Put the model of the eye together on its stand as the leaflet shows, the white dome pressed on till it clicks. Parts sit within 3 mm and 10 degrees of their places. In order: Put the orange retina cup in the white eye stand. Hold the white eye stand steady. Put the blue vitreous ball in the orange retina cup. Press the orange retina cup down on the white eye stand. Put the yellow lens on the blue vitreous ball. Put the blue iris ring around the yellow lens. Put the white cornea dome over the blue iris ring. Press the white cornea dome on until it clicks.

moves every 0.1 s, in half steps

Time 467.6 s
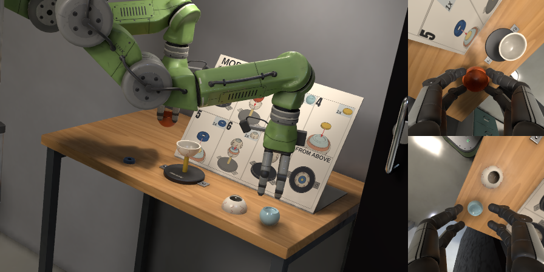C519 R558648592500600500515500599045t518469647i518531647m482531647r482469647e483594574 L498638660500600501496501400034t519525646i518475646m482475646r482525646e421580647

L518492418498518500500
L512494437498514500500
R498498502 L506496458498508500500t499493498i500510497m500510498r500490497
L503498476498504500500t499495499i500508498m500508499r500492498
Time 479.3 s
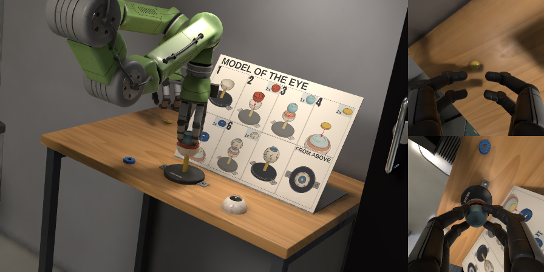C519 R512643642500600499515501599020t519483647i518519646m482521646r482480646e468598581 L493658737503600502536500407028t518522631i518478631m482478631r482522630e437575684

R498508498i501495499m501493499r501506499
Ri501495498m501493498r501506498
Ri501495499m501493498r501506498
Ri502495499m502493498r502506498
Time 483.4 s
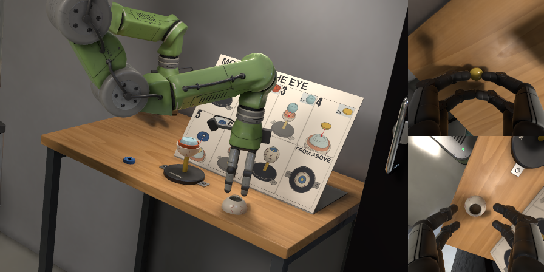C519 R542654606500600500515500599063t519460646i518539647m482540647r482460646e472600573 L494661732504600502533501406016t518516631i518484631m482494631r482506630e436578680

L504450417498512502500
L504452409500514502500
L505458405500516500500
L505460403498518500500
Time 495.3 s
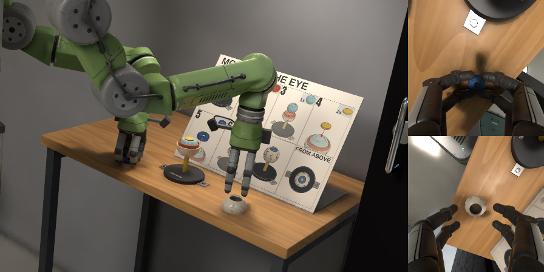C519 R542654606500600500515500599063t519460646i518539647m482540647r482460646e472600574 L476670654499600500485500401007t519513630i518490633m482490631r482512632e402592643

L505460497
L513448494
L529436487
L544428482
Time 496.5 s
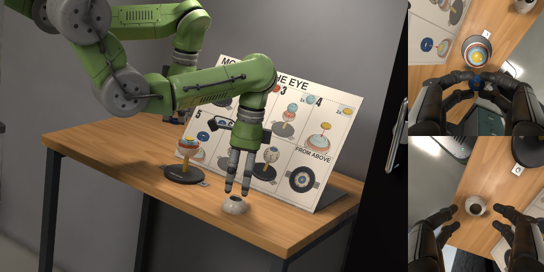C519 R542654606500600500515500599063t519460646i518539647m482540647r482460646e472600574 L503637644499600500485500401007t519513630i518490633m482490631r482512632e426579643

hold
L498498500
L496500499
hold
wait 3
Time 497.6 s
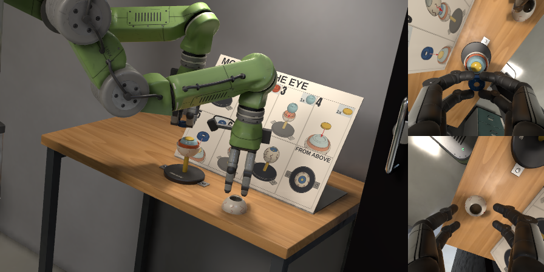C519 R542654606500600500515500599063t519460646i518539647m482540647r482460646e472600574 L508639643499600500485500401007t519513630i518490633m482490631r482512632e432579642

L525522497
L509526498
L498522500
L498514502
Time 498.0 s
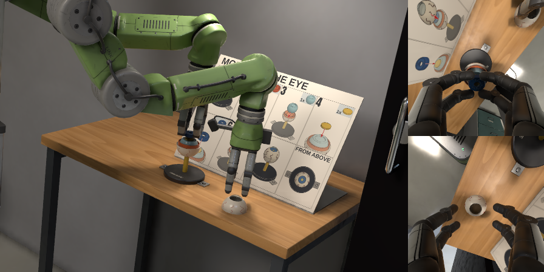C519 R542654606500600500515500599063t519460646i518539647m482540647r482460646e472600574 L512644642499600500485500401007t519513630i518490633m482490631r482512632e435580642

L498510502500500498500
L498508500
hold
hold
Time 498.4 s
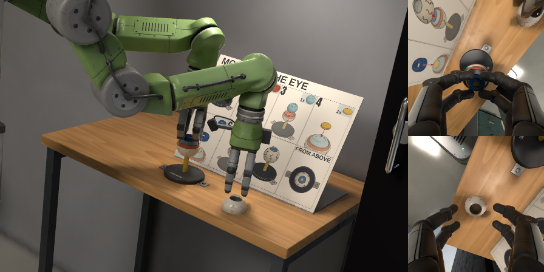C519 R542654606500600500515500599063t519460646i518539647m482540647r482460646e472600574 L512646642500600500485500401007t519513630i518490633m482490631r482512632e435580642

hold
hold
R498510500t500501500i500499500m500499500r500501500 Lt500498499i500504498m500503498r500496498
R498526498t500505499i500493499m500493499r500507499 Lt500499500i500501500m500501500r500499500
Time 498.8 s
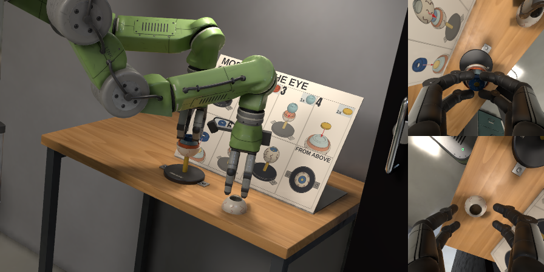C519 R542656606500600500515500599063t519461646i518539647m482540647r482460646e472600574 L512646642500600500485500401007t519513630i518490633m482490631r482512632e435580642

R501538496t500502500i500498500m500498500r500502500 Lt500501500i500499500m500499500r500501500
R498544498t500502500i500497500m500497500r500503500 Lt500502500i500498500m500498500r500502500
R498538500i500501501m500500501r500500501 Lt500503500i500497500m500497500r500503500
R496528499 Lt500504500i500496500m500496500r500504500
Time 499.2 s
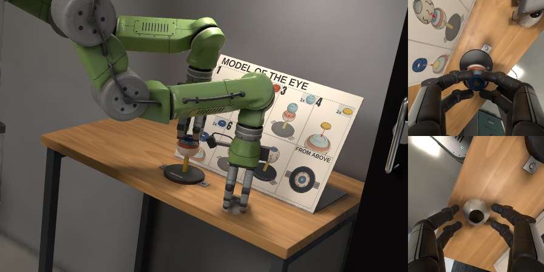C519 R542665605500600500515500599057t519463646i518536647m482537647r482464647e472601573 L512646642500600500485500401011t519515631i518488633m482488631r482514633e435580642

R496518499i500501500 Lt500508500i500490499m500491500r500508499
R496510499t500502501i500497500m500497500r500503500 Lt500505500i500492499r500506499
R498504500t500505501i500495500m500495500r500505500 L498486500t500502500i500495499r500504499
Ri500495500m500494500r500505500 L496474501i500498499m500498499r500501499
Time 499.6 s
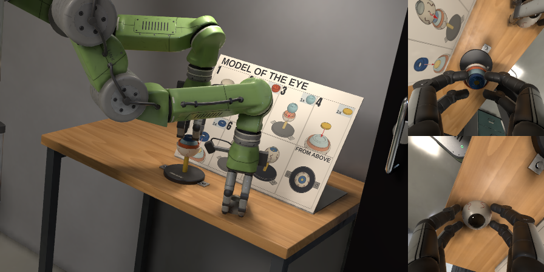C519 R542667605500600500515500599051t519467647i518534647m482534647r482467647e471602573 L512644642500600500485500401024t519520631i518480632m482480631r482520632e435580642

Rt500505500i500494500m500494500r500505500 L493466507500496500500i500500499
Rt500506500i500494500m500494500r500505500 L487462516500490500500
Rt500506500i500494500m500494500r500506500 L473458533500480500500
Rt500501500i500499500m500499500r500506500 L460456549500472500500
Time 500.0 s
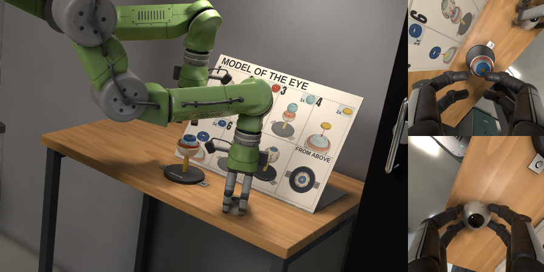C519 R542667605500600500515500599044t519471648i518530647m482530647r482471647e471602573 L508636648500600500496500400024t519520631i518480631m482480630r482520631e432578643

Rt500504498i500494498m500494498r500505498 L454464558500468500500
Rt500508497i500488496m500488496r500509497 L451474564500468502500
Ri500488497m500488497 L448484565502466502500
Rm500490498r500509498 L448494565502466502500
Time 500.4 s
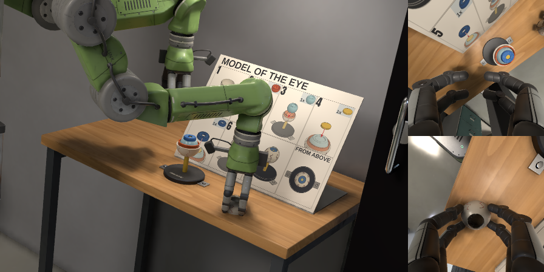C519 R542667605500600500515500599042t519471646i518529646m482529646r482471646e471602573 L498631661501600500520500402024t519520631i518480631m482480630r482520631e423578647

Ri500490498 L448506565502466502500
L451516562500470502500
L459522551500476500500
L468520538502482500500
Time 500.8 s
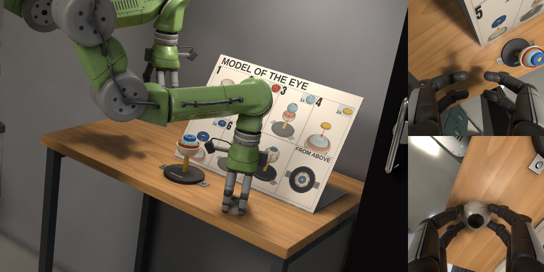C519 R542667605500600500515500599042t519471646i518529646m482529646r482471646e471602573 L489634673501600499540499408024t519520631i518480631m482480630r482520631e416581649

L479514524502488500500
L487508514502494500500
L493504507
hold
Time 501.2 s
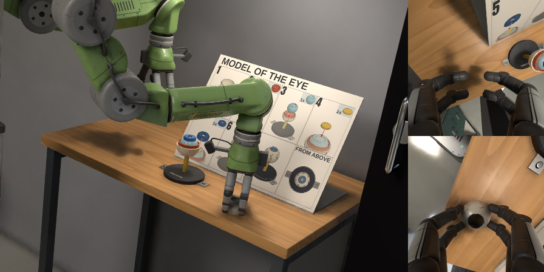C519 R542667605500600500515500599042t519471646i518529646m482529646r482471646e471602573 L487636676500600500544500410024t519520631i518480631m482480630r482520631e414582650

L498500500500500500500
hold
R498496500 L498498500
R498486500
R498476502
R495464505
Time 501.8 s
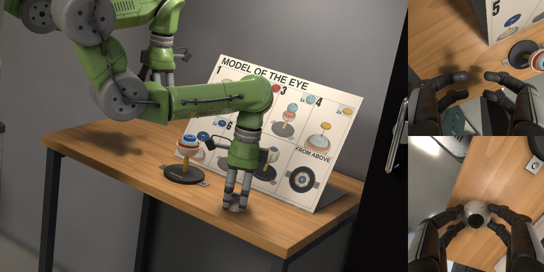C519 R542665605500600500515500599042t519471646i518529646m482529646r482471646e471602573 L487636676500600500544500410024t519520631i518480631m482480630r482520631e414582650

R489456512
R480448531
R470442547
R462442560
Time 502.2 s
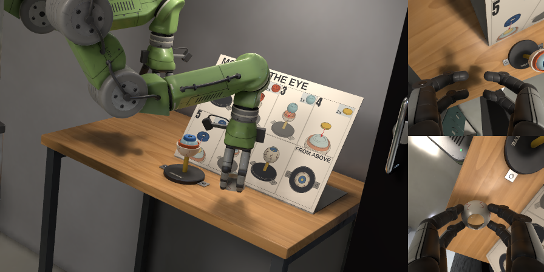C519 R538654611501600500515500599042t519471646i518529646m482529647r482471646e471600574 L487636676500600500544500410024t519520631i518480631m482480630r482520631e414582650

R459444565
R456448569
R455450571
R456456569
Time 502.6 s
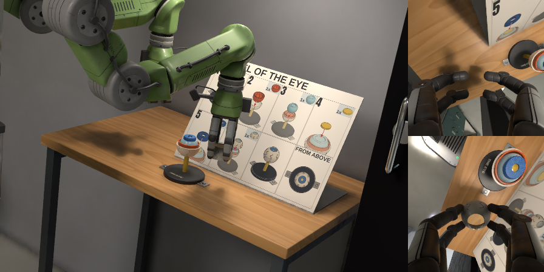C519 R529642626501600500515500599042t519471646i518529646m482529647r482471646e471597578 L487636676500600500544500410024t519520631i518480631m482480630r482520631e414582650

R459464565
R465474554
R471482541
R482488527
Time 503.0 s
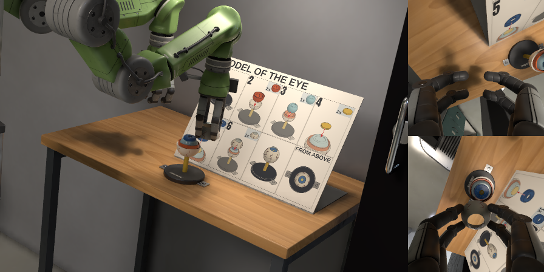C519 R522636638501600500515500599042t519471646i518529646m482529647r482471646e472595583 L487636677500600500544500410024t519520631i518480631m482480630r482520631e414582650

R489494516
hold
hold
hold
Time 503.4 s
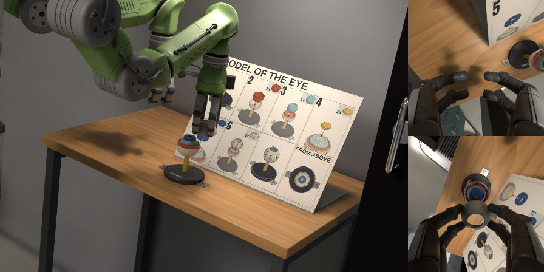C519 R520636641500600500515500599042t519471646i518529646m482529647r482471646e473595584 L487636676500600500544500410024t519520631i518480631m482480630r482520631e414582650

R498498500
hold
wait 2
R487502502
R475506503
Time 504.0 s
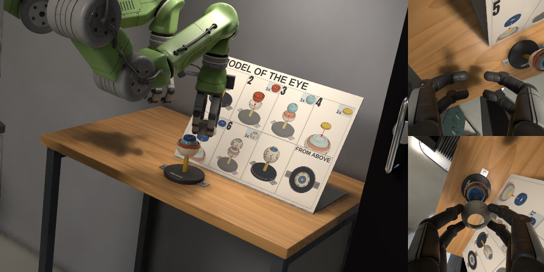C519 R519636641500600500515500599042t519471646i518529646m482529647r482471646e472595584 L487636676500600500544500410024t519520631i518480631m482480630r482520631e414582650

R465510503
R462514505
R473518505
R485520503
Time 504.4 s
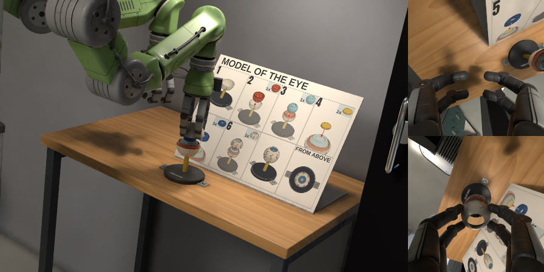C519 R513639642500600500515500599042t519471646i518529646m482529647r482471646e469597582 L486636676500600500544500410024t519520631i518480631m482480630r482520631e414582650

R494518501
R498514500
R498510498
R498506498
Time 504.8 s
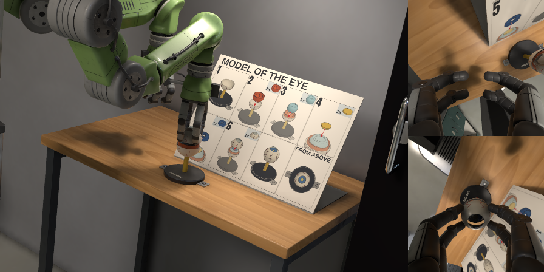C519 R512643642500600500515500599042t519471646i518529646m482529647r482471646e469599581 L487636677500600500544500410024t519520631i518480631m482480630r482520631e414582650

R498504498
hold
R498502500
R498502500
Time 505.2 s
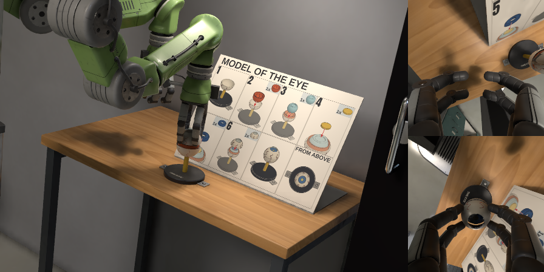C519 R512644642500600500515500599042t519471646i518529646m482529647r482471646e468599581 L486636676500600500544500410024t519520631i518480631m482480630r482520631e414582650

R498502500
Rt499505499i500492498m500493498r500507498
R498500498t500502500i500497500m500497500r500502500
R498500498t500499500i500501500m500501500r500499500
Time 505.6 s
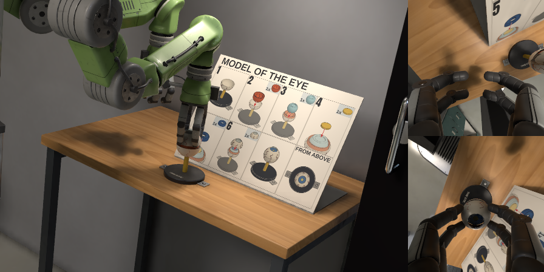C519 R512644642500600500515500599043t519470647i518529647m482529647r482471647e468599581 L487636676500600500544500410024t519520631i518480631m482480630r482520631e414582650

Rt500499500i500501500m500501500r500499500
R498500500t500498500i500502500m500502500r500498500
Rt500498500i500502500m500502500r500498500
Rt500498500i500503500m500503500r500497500
Ri500502500
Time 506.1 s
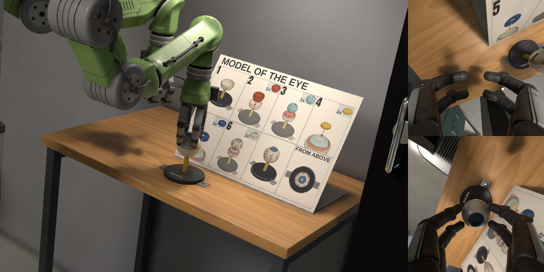C519 R512644642500600500515500599049t519468647i518532647m482532647r482468647e468599581 L487636676500600500544500410024t519520631i518480631m482480630r482520631e414582650

hold
R498500498
R498504498
R498506500
R500504500
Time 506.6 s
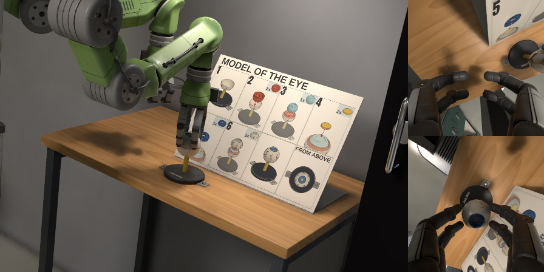C519 R512645642500600500515500599050t519467647i518533647m482533647r482467647e468599581 L486636676500600500544500410024t519520631i518480631m482480630r482520631e414582650

hold
hold
Rt499503500i500497500m500497500r500503500
Rt499505500i500495500m500495500r500505500
Rt500505500i500495500m500495500
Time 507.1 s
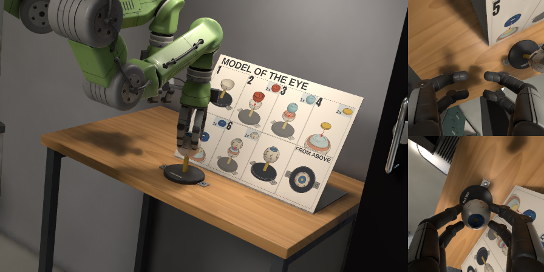C519 R512646642500600500515500599045t518470647i518531647m482531647r482470647e468600581 L487636676500600500544500410024t519520631i518480631m482480630r482520631e414582650

R498500500t500501500i500499500m500495500r500505500
Rt500502500i500498500m500498500r500502500
Rt500506498i500492498m500493498r500507498
Rt500508498i500489498m500490498r500510498
hold
Ri500490498m500491498r500509498
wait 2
Rt500512496i500483495m500483495r500516495
Rt500519494i500473491m500473491r500526491
R498502500t500522493i500470489m500470489r500529489
R498504500
R498508498
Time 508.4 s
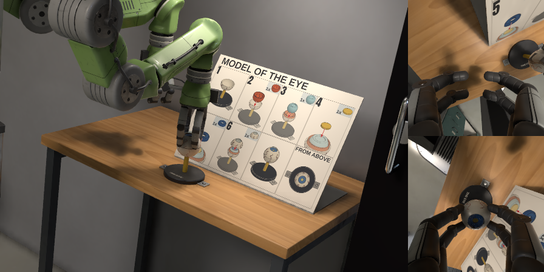C519 R512646642500600500515500599040t519472646i518528646m482528646r482472646e468600581 L486636676500600500544500410024t519520631i518480631m482480630r482520631e414582650

R498512498
R498516498
R498518498
R498522498
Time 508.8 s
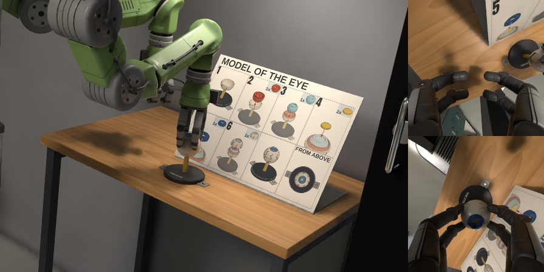C519 R512646642500600501515499599040t519472646i518528646m482527646r482472646e468600581 L486636676500600500544500410024t519520631i518480631m482480630r482520631e415582650

R498524498
R498524498
R498526498
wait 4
R498518498
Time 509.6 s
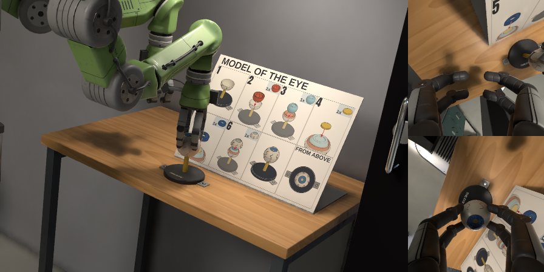C519 R512647642501600501515499599040t519472646i518527646m482527646r482472645e468600581 L486636676500600500544500410024t519520631i518480631m482480630r482520631e415582650

R498510498
R498504498
R498498498
R498496498
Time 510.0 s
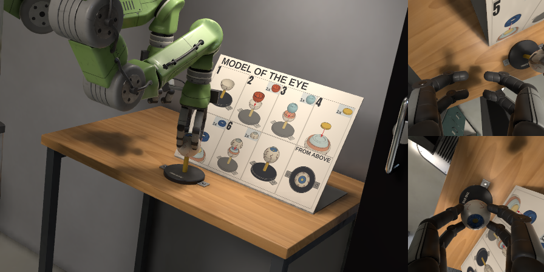C519 R512646642500600500515500599040t519472646i518527646m482527646r482472646e468600581 L487636677500600500544500410024t519520631i518480631m482480630r482520631e415582650

R498494498
R498492498
hold
hold
R498494500
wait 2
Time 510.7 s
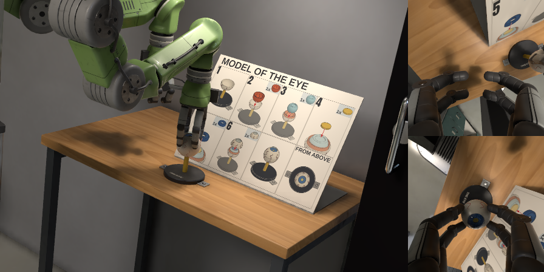C519 R512646642500600500515500599039t519472646i518528646m482527646r482473646e468600581 L487636677500600500544500410024t519520631i518480631m482480630r482520631e414582650

hold
R498496500t500511497i500484496m500485496r500515496
R498502498t500499500i500501500m500501500r500499500
Rt500498500i500502500m500502500r500498500
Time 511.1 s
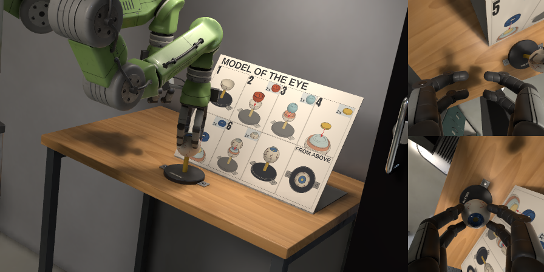C519 R512645642500600500515500599041t520472646i518528646m482528646r482472646e468599581 L486636676500600500544500410024t519520631i518480631m482480630r482520631e414582650

Rt500498500i500502500m500502500r500498500
Rt500498500i500502500m500502500r500498500
Rt500497500i500503500m500503500r500497500
Rt499491500i500510500m500510500r500490500
R498498500i500511500m500510500
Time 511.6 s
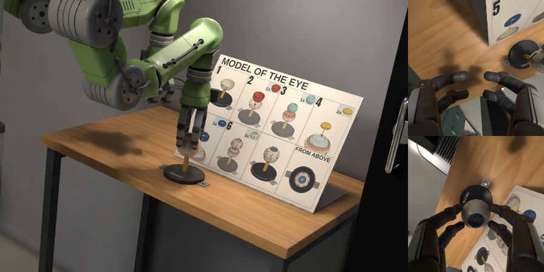C519 R512646642500600500515500599050t519467646i518533646m482532646r482468646e468600581 L487636677500600500544500410024t519520631i518480631m482480630r482520631e414582650

R498488500i500507500m500507500e502488502 Le502502500
R498476500r500497500
R502458498
R507446495r500500501
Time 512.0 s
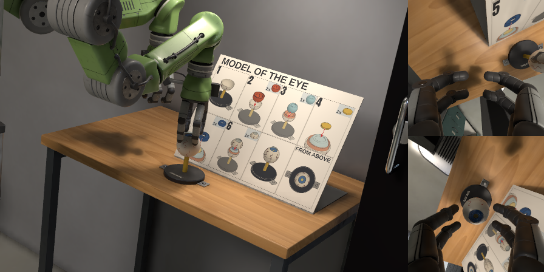C519 R512641642500600500515500599062t519461646i518539646m482539646r482461646e469597581 L487636676500600500544500410024t519520631i518480631m482480630r482520631e414582650

R524432494
R538426493
R546432493
R549442491
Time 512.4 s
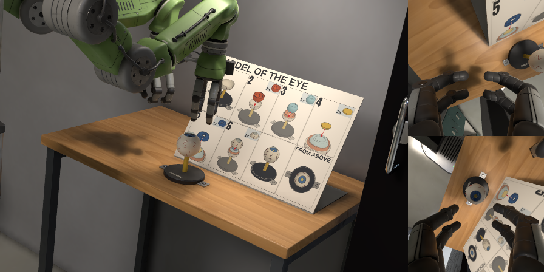C519 R520626641500600501515499599062t519461646i518539646m482539646r482461647e473589585 L486636676500600500544500410024t519520631i518480631m482480630r482520631e414582650

R544458492
R538472493
R525484495
R513492496
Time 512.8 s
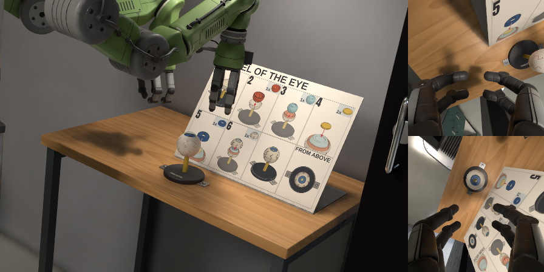C519 R529619640500600500515500599062t519461646i518539646m482539646r482461647e478584588 L487636676500600500544500410024t519520631i518480631m482480630r482520631e414582650

R504496499
hold
hold
hold
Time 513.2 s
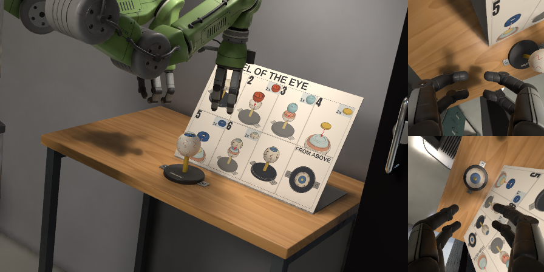C519 R529619640500600500515500599062t519461646i518539646m482539646r482461647e479584588 L487636676500600500544500410024t519520631i518480631m482480630r482520631e414582650

hold
hold
hold
hold
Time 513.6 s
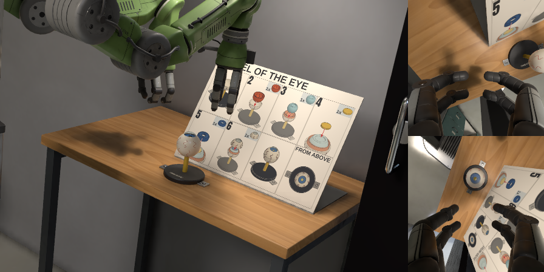C519 R529619640500600500515500599062t519461646i518539646m482539646r482461647e479584588 L487636676500600500544500410024t519520631i518480631m482480630r482520631e414582650

hold
hold
hold
hold
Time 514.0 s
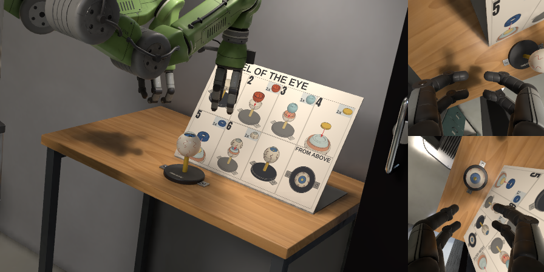C519 R529619640500600500515500599062t519461646i518539646m482539646r482461647e479584588 L487636676500600500544500410024t519520631i518480631m482480630r482520631e414582650

done
